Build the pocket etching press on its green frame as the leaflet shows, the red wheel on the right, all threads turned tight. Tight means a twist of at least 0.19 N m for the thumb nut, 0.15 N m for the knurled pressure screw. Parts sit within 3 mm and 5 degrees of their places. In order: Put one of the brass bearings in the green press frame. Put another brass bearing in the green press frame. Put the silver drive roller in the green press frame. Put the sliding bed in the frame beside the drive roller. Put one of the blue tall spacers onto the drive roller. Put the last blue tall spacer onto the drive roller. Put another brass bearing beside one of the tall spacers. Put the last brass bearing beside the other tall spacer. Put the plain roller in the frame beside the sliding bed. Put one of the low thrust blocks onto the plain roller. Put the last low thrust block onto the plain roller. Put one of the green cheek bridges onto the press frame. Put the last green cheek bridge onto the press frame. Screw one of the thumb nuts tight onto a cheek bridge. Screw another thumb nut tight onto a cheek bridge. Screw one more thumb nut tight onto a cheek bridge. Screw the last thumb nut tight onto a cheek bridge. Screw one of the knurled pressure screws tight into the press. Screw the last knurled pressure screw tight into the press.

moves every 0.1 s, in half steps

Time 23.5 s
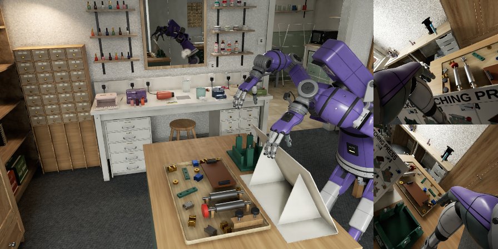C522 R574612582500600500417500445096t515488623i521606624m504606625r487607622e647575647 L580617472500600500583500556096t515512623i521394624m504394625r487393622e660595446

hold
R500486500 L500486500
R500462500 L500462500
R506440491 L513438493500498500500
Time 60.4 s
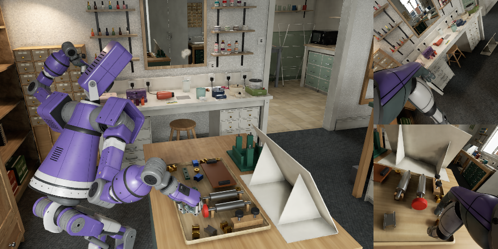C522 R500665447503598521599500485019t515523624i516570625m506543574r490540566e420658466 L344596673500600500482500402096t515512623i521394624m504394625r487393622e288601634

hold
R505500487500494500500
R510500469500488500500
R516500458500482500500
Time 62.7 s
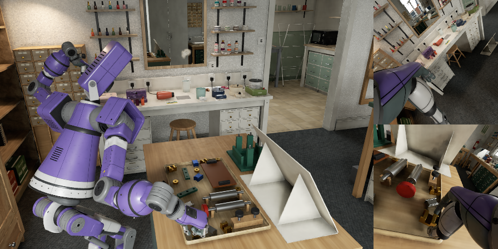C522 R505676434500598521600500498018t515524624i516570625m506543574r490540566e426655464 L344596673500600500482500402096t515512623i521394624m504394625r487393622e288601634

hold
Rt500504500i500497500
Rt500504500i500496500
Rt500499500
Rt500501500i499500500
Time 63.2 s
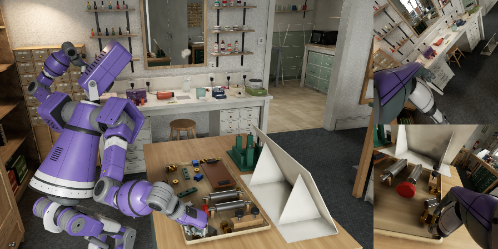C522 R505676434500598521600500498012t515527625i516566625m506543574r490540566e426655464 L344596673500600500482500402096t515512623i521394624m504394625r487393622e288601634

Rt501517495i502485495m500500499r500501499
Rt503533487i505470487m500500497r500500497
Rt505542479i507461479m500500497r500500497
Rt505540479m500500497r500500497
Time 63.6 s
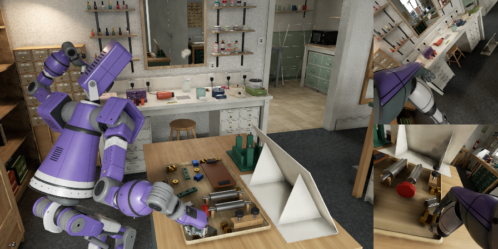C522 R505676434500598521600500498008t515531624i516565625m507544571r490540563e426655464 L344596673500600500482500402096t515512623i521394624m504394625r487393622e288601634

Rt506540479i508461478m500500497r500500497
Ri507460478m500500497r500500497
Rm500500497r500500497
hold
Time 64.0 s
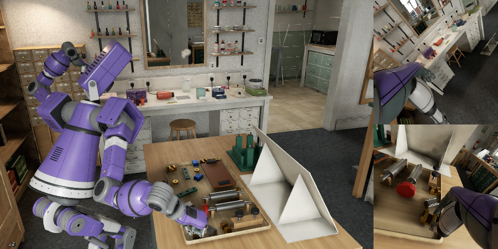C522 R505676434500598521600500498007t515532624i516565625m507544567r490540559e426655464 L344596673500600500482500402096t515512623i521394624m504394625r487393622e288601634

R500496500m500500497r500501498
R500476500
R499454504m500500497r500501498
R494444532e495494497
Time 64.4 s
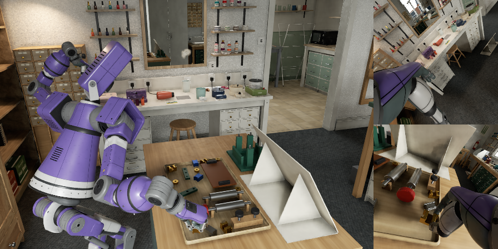C522 R504670435500598521600500498008t515532624i516565625m507544564r490541557e426653463 L344596673500600500482500402096t515512623i521394624m504394625r487393622e288601634

R488444562500502500500
R485456587500504500500m500501499r500502499
R486470601502506500500
R489480606502508500500
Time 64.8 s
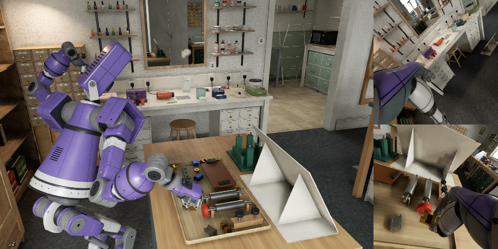C522 R502662451501598520600500496008t515532624i516565625m507544563r490543556e422656465 L344596673500600500482500402096t515512623i521394624m504394625r487393622e288601634

R494484609502510502500e492530520
R499484608502510502500
R506482609502512500500
R513480605502516500500e511490492
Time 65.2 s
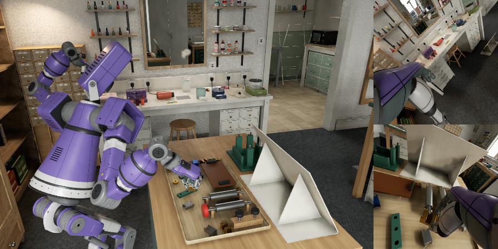C522 R502658475503598520599500487008t515532624i516565625m507545563r490543556e422661468 L344596673500600500482500402096t515512623i521394624m504394625r487393622e288601634

R523480604504518499500e525478483
R529480604504522499500e544466477
R533480602502522500500e560452472
R537480601502524500500e580434470
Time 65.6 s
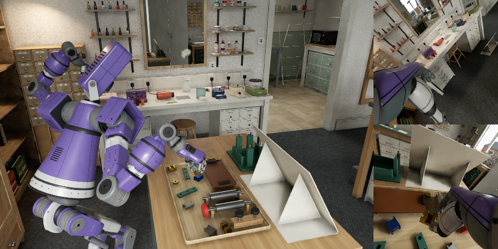C522 R508654497506598520596499472008t515532624i516565625m507545563r490543556e430654463 L344596673500600500482500402096t515512623i521394624m504394625r487393622e288601634

R543480600504526499500e602422477
R555480591504530499500e626426499
R566480583502534500500e642438524
R573480579502536500500e642444545
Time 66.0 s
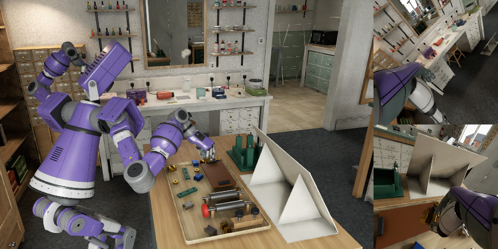C522 R519650516511597519588500452008t515532624i516565625m507545563r490543556e456638462 L344596673500600500482500402096t515512623i521394624m504394625r487393622e288601634

R577478578502538500500e635444561
R580478574502538498500e618440570
R583480565502536498500e599440576
R591482557502538498500e588438582
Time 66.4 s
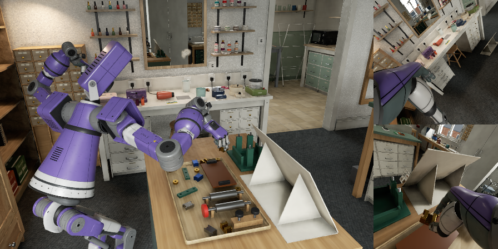C522 R539645533517597516568500427008t515532624i516565625m507545563r490543556e482625477 L344596673500600500482500402096t515512623i521394624m504394625r487393622e288601634

R595482548502540498500
R599484543501542496500
R600484541501542496500
R600484539502540498500
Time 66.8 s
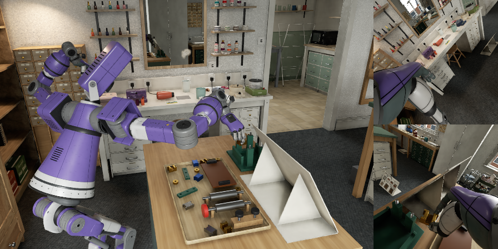C522 R561642542522597510542500409008t515532624i516565625m507545563r490543556e497613497 L344596673500600500482500402096t515512623i521394624m504394625r487393622e288601634

R599488537502538498500
R584510530501532496500
R560530523501524496500
R533540512502514498500
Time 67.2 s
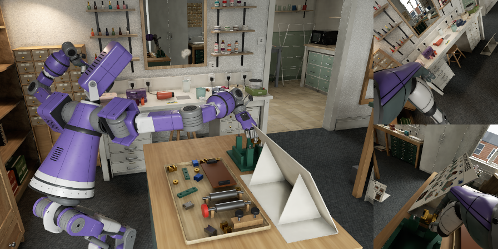C522 R577645548525597505521500402008t515532624i516565625m507545563r490543556e503605519 L344596673500600500482500402096t515512623i521394624m504394625r487393622e288601634

R513538502502504498500
R502524498
hold
R500500500
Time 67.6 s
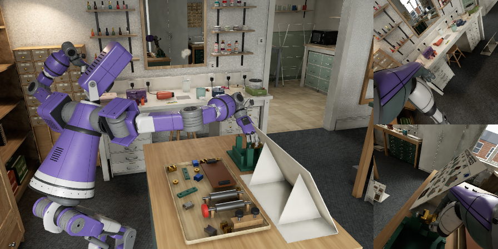C522 R577650548526597505521500402008t515532624i516565625m507545563r490543556e503606521 L344596673500600500482500402096t515512623i521394624m504394625r487393622e288601634

hold
Rt507539480m499497504r499497505
Rm499500509r499499508
Rm500501509r499499508
Rm500502510r499500509
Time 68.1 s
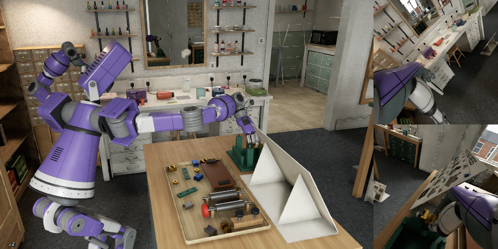C522 R578650548526596506521500402008t516532624i516565625m506544570r489542563e503606521 L344596673500600500482500402096t515512623i521394624m504394625r487393622e288601634

Rm499502510r499501509
Rt505539480m499503510r499502509
Rm499504510r500503510
Rm500505510r500504510
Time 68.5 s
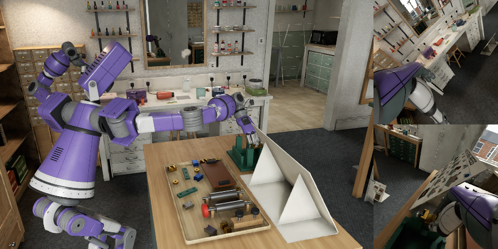C522 R578650548526596506521500402009t516532624i516565625m505547583r488543575e503606521 L344596673500600500482500402096t515512623i521394624m504394625r487393622e288601634

Rm500506510r500505510
Rm500507510r500506509
Rm500508509r500507509
hold
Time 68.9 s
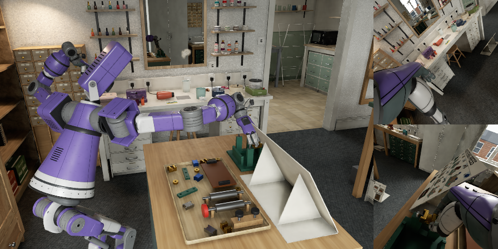C522 R578650548526596506521500402013t515532624i516565625m505554596r488550588e503606521 L344596673500600500482500402096t515512623i521394624m504394625r487393622e288601634

hold
Rm500492501r501492501
Rm500503506r500502506
Rm500511508r500510508
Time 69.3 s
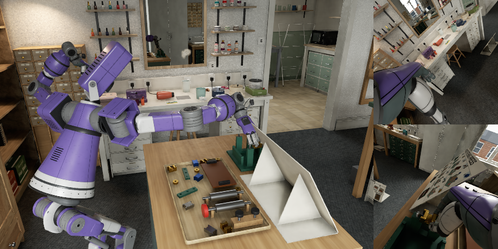C522 R578650548526596506521500402013t515532624i516565625m505553601r488549593e503606521 L344596673500600500482500402096t515512623i521394624m504394625r487393622e288601634

Rm500512508r500510509
Rm500513507r500511507
Rm500513506r500512506
Rm500511505r500511506
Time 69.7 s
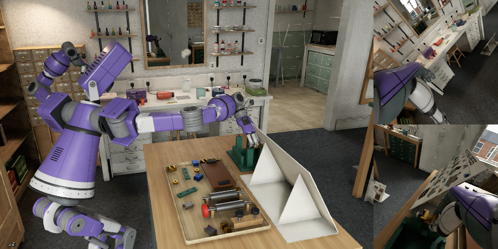C522 R578650548526596506521500402020t515532624i516565625m505569610r488563603e503606521 L344596673500600500482500402096t515512623i521394624m504394625r487393622e288601634

Rm500508505r500507505
Rm500505504r500505504
hold
hold
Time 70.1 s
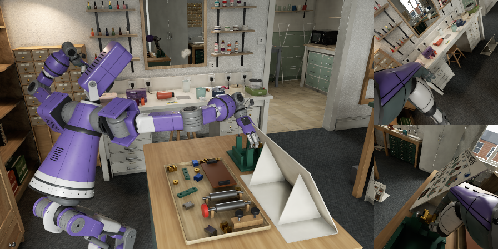C522 R578650548526596506521500402026t515532624i516565625m504580617r488574610e503606521 L344596673500600500482500402096t515512623i521394624m504394625r487393622e288601634

R498500500500502500500
R498500498500504500500
R498502498500504500500
R498506498
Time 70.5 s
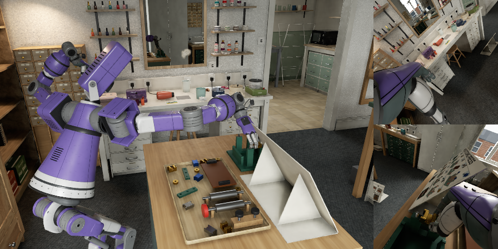C522 R577650548526596505519500402026t515532624i516565625m504580617r488574610e503607521 L344596673500600500482500402096t515512623i521394624m504394625r487393622e288601634

R498508500
R500510500
R500510500
R500510498
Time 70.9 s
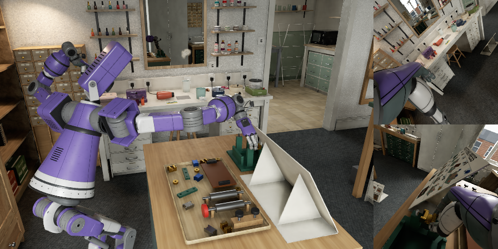C522 R577652548526597505519500402026t515532624i516565625m504580617r488574610e504607521 L344596673500600500482500402096t515512623i521394624m504394625r487393622e288601634

R500510498
R500510500
R500510500
R500510500
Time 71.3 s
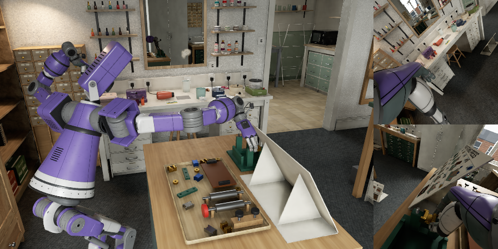C522 R577654548526597505519500402026t515532624i516565625m504580617r488574610e504608521 L344596673500600500482500402096t515512623i521394624m504394625r487393622e288601634

R500510500
R500510500
R500510500
R498510500
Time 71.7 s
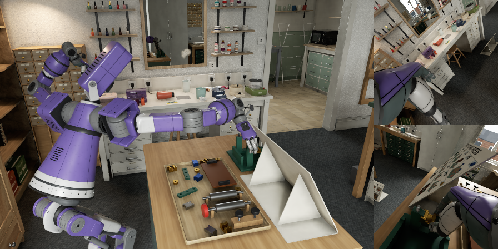C522 R577657548526597505519500402026t515532624i516565625m504580617r488574610e504608521 L344596673500600500482500402096t515512623i521394624m504394625r487393622e288601634

R498510500
R500510498
R500510500
R500510500
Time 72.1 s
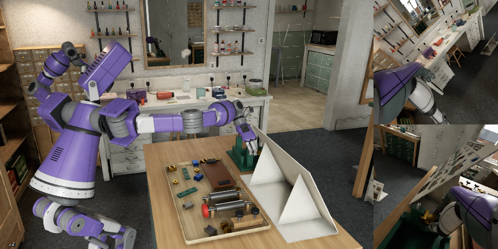C522 R577659548526597505519500402026t515532624i516565625m504580617r488574610e504609521 L344596673500600500482500402096t515512623i521394624m504394625r487393622e288601634

R500510500
R500510500
R500510500
R500510500
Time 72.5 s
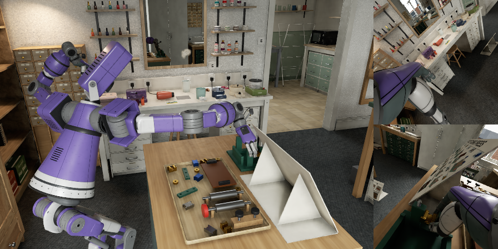C522 R577662548526597505519500402026t515532624i516565625m504580617r488574610e504610521 L344596673500600500482500402096t515512623i521394624m504394625r487393622e288601634

R500510500
R500510500
R500510500
R498510500
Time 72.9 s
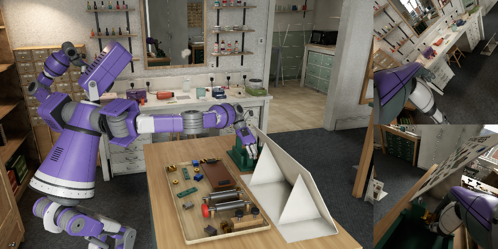C522 R577664548526596505519500402026t515532624i516565625m504580617r488574610e504610521 L344596673500600500482500402096t515512623i521394624m504394625r487393622e288601634

R498510500
R500510498
R500510500
R500510500
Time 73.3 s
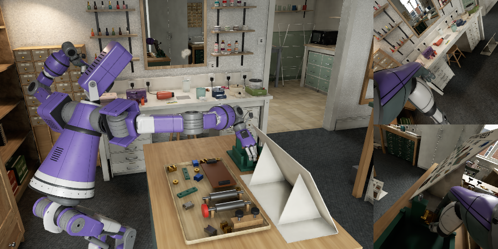C522 R577667548526597505519500402026t515532624i516565625m504580617r488574610e504611521 L344596673500600500482500402096t515512623i521394624m504394625r487393622e288601634

R500510500
R500508500
R500510500
R500510500
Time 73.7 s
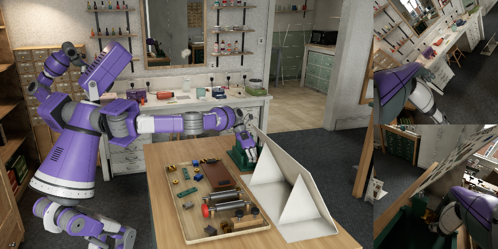C522 R577669548526597505519500402026t515532624i516565625m504580617r488574610e504612522 L344596673500600500482500402096t515512623i521394624m504394625r487393622e288601634

R500510500
R500510500
hold
R498502500
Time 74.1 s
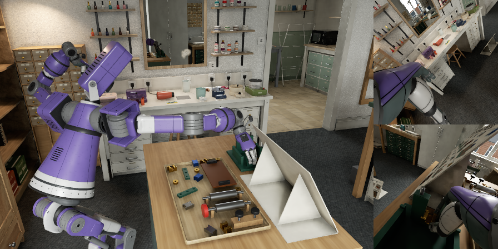C522 R577671548526596505519500402026t515532624i516565625m504580617r488574610e504612522 L344596673500600500482500402096t515512623i521394624m504394625r487393622e288601634

hold
hold
Rt501519493i504476491m500504504r500503504
Rt495482499i498510499
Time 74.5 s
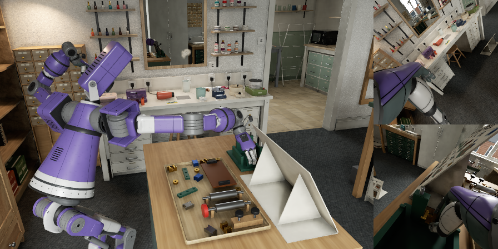C522 R577671548526597505519500402027t515531624i516565625m504582618r488575611e504612522 L344596673500600500482500402096t515512623i521394624m504394625r487393622e288601634

R500500500i498508499m500505503r500504504
Rt496485498i497508499m500505503r500505503
R500502500t499492500i500507500m500505503r500505503
Rt500502501i504503501m500505503r500505503
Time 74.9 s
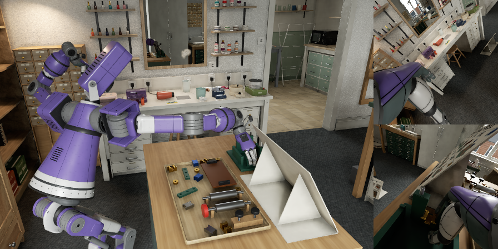C522 R577671548526597505519500402052t511514622i514574624m504589623r488581616e504612522 L344596673500600500482500402096t515512623i521394624m504394625r487393622e288601634

Rt500505502i505500502m500505502r499505503
Rt500506501i504498501r499505502
Ri503499500r500506502
Rt500502500r500506502
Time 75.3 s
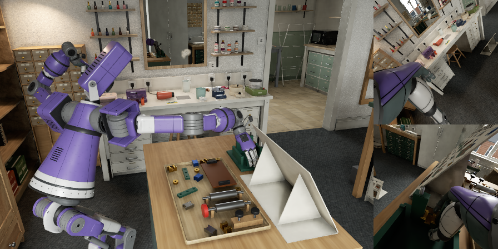C522 R577671548526597505519500402049t511519624i520574625m504593625r488588620e504612522 L344596673500600500482500402096t515512623i521394624m504394625r487393622e288601634

Ri501500500r500505502
Rr500503501
R500498500
R500482500
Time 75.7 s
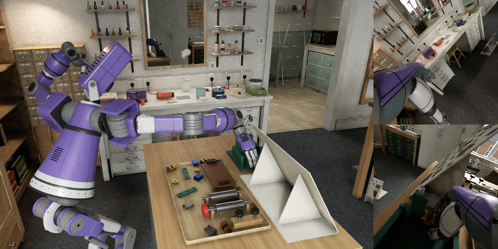C522 R577671548526597505519500402048t511520624i521574625m504594625r488594622e504612522 L344596673500600500482500402096t515512623i521394624m504394625r487393622e288601634

R500462500
R500440500
R500428500
R500426500
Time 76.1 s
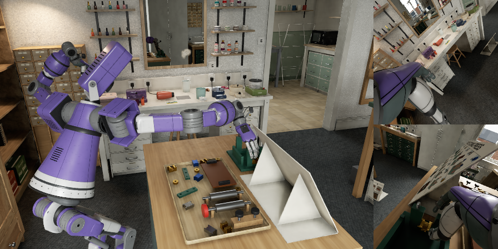C522 R577657548526596505519500402048t511520624i521574625m504594625r488594622e504609520 L344596673500600500482500402096t515512623i521394624m504394625r487393622e288601634

R502428500
R500444500
R500460500
R500482500
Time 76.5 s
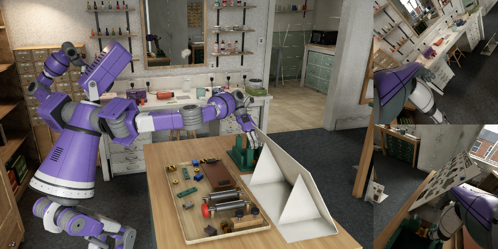C522 R577646548526597505519500402048t511520624i521574625m504594625r488594622e503605521 L344596673500600500482500402096t515512623i521394624m504394625r487393622e288601634

hold
hold
R500476502t504500500i495501500m500476492r500476495
R500448502t504502500i494499500m501451460r502448465
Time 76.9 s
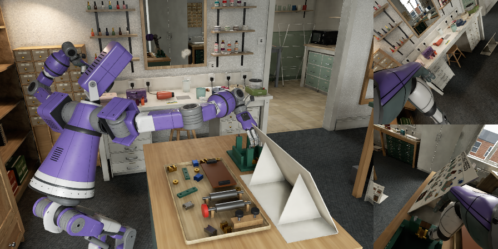C522 R577642548526596505519500402040t513520624i518574625m504576620r488576619e503604521 L344596673500600500482500402096t515512623i521394624m504394625r487393622e288601634

R500420500i495498500m502457451r502454445
R500406498i498497500
R500396500t501498500i499500500
R500392498t501506499i501492499
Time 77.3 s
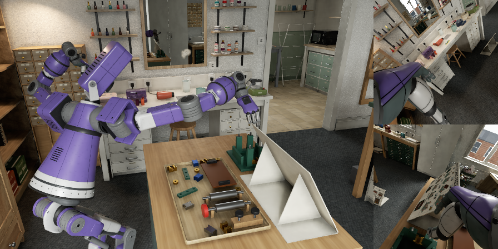C522 R577622548526597505519500402021t515521624i515572625m506543575r490541566e502596525 L344596673500600500482500402096t515512623i521394624m504394625r487393622e288601634

R495396487498494500500t500501500i500499500
R488412470498486500500t500507499i501494499m500500499r500500499
R478444441498474502500t500499501i500502501r501500500
R471484418497466505500t500498501e489528384
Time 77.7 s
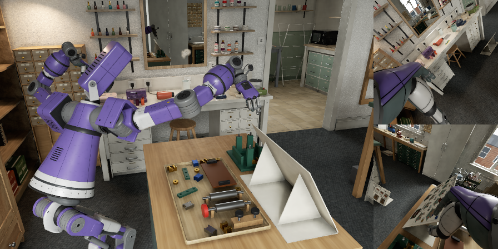C522 R573606539523597508532500405016t515525624i516568625m506543574r490540566e500590520 L344596674500600500482500402096t515512623i521394624m504394625r487393622e288601634

R475504426497468505500e485534395
R481506449496476503500e488528431
R485504464498482502500e493524456
R485504466498484502500e490522459
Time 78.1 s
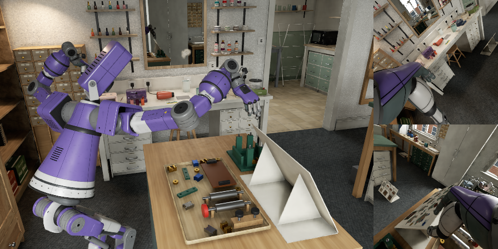C522 R569607528520598510549499413018t515523625i516570626m506543574r491540566e497597503 L344596674500600500482500402096t515512623i521394624m504394625r487393622e288601634

R487504464498484502500e488520462
R489502464498484502500e489522466
R489502467498486502500e490520471
R491502473498490502500e491516477
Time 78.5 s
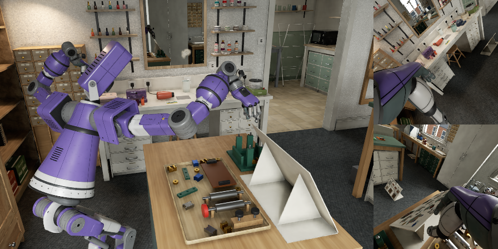C522 R566607521517598511558499419018t515523625i516570626m506543574r491540566e495601496 L344596673500600500482500402096t515512623i521394624m504394625r487393622e288601634

R489502478500490502500e492512479
R492500479500490502500e490508480
R492500479498490502500e487506478
R491500477498490502500e485494475
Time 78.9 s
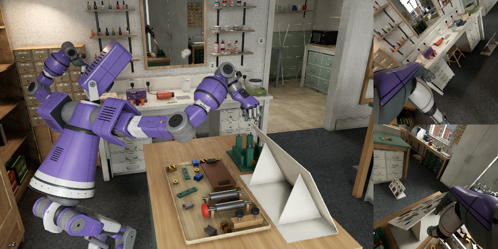C522 R564607516515598512565499424018t515523625i516570626m506543574r491540566e493604491 L344596673500600500482500402096t515512623i521394624m504394625r487393622e288601634

R491502477498490502500e477486468
R491504477498490502500e475484468
R491502477500490502500e476488470
R487508464500484500500
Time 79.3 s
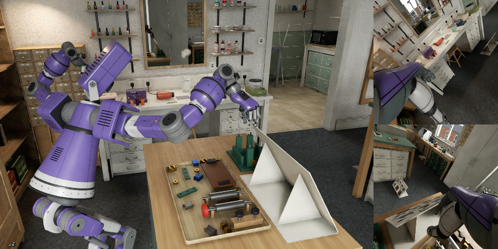C522 R562608511513598512571500429018t515523625i516570626m506543574r491540566e488601485 L344596673500600500482500402096t515512623i521394624m504394625r487393622e288601634

R475522436496470503500
R466540413495462505500
R463552408497460505500
R466558411496460503500
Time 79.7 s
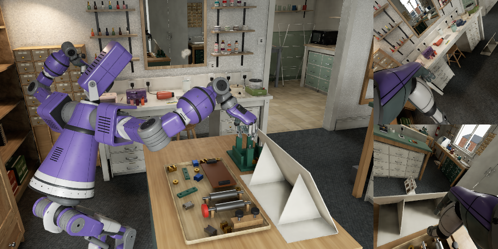C522 R555618493507599512587500451018t515523625i516570626m506543574r491540566e471600468 L344596673500600500482500402096t515512623i521394624m504394625r487393622e288601634

R467560417494460501500
R466562413494460501500
R466560413494460501500
R466560413494460501500
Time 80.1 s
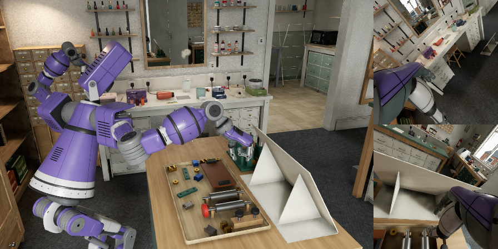C522 R548631475503600509598499480018t515523625i516570626m506543574r491540566e455607458 L344596673500600500482500402096t515512623i521394624m504394625r487393622e288601634

R465560415494460501500e449550480
R464560413494458499500e458554486
R466558415492460500500
R466560415492460502500
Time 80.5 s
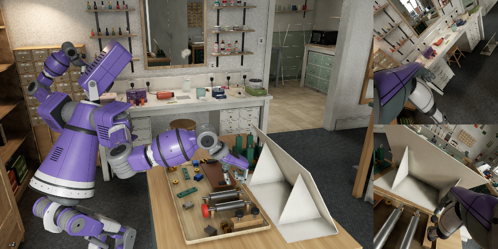C522 R540644456501600505599498510018t515523625i516570626m506543574r491540566e446618455 L344596673500600500482500402096t515512623i521394624m504394625r487393622e288601634

R466560413492458502500
R467564419494460499500
R471566428494466499500
R480562449494476501500
